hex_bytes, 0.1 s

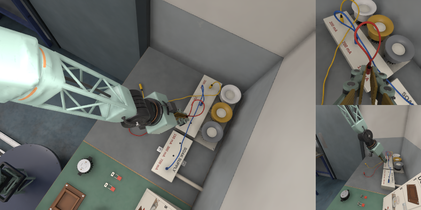R 136 845 236, 56 82 16, 33 -5 -94, 11. Base. Camera 969, 4 94 33, 100 -4 0

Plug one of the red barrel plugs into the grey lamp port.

80D83686A7F5881849FFF800800800
